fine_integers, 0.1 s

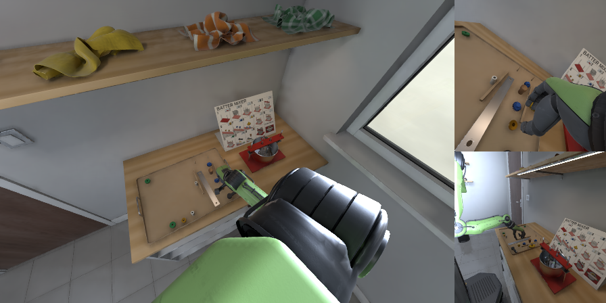R 399 -267 94, 3 -1 -100, 96 -28 4, 34, tips 15 22 125, 24 71 126, 6 71 125, -10 40 66. Base. Head -41 53. Camera 107 -48 824, 46 -40 -80, -65 -76 0
39880,-26745,9437,24868,18684,285,3368,1522,2228,12469,2354,7081,12564,609,7111,12517,-1001,4035,6629,0,0,0,-7128,9192

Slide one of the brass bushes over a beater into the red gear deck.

39853,-26094,7126,25129,18879,39,3404,1535,2212,12470,2353,7100,12568,687,7170,12569,-979,4036,6688,-12,0,-7,-7114,9193
